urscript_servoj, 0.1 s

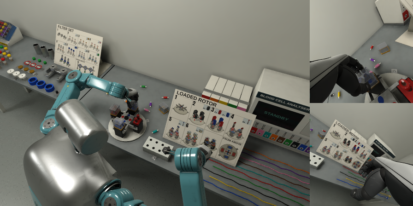R joints 140 77 -68 114 -81 110 -141, 399 -371 311, 0 0 -100, 100 0 0, 51, tips 15 14 124, 21 79 125, 4 80 125. L joints 112 40 -81 118 65 -104 91, 533 173 129, 0 1 -100, -94 -34 0, 34, tips 15 -21 124, 24 -69 125, 5 -70 124. Torso joints 184. Base. Camera 2 -539 1092, 48 48 -74, 70 -71 0
servoj([2.4472, 1.3401, -1.1808, 1.9965, -1.4158, 1.9136, -2.4593]) # right
rq_move(120) # right
set_thumb([0.015, 0.014, 0.124]) # right
set_index([0.021, 0.079, 0.125]) # right
set_middle([0.004, 0.080, 0.125]) # right
servoj([1.9622, 0.7018, -1.4134, 2.0605, 1.1335, -1.8082, 1.5901]) # left
rq_move(165) # left
set_thumb([0.015, -0.021, 0.124]) # left
set_index([0.024, -0.069, 0.125]) # left
set_middle([0.005, -0.070, 0.124]) # left
set_torso([0.184])
set_base([0.000, 0.000, 0.0000])

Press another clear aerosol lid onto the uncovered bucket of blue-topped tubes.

servoj([2.4466, 1.3414, -1.1809, 1.9958, -1.4159, 1.9128, -2.4610]) # right
rq_move(121) # right
set_index([0.022, 0.080, 0.125]) # right
set_middle([0.004, 0.081, 0.125]) # right
servoj([1.9624, 0.7021, -1.4122, 2.0619, 1.1329, -1.8052, 1.5832]) # left
rq_move(197) # left
set_thumb([0.016, -0.019, 0.124]) # left
set_index([0.029, -0.069, 0.125]) # left
set_middle([0.005, -0.071, 0.124]) # left
set_base([0.000, 0.000, 0.0003])
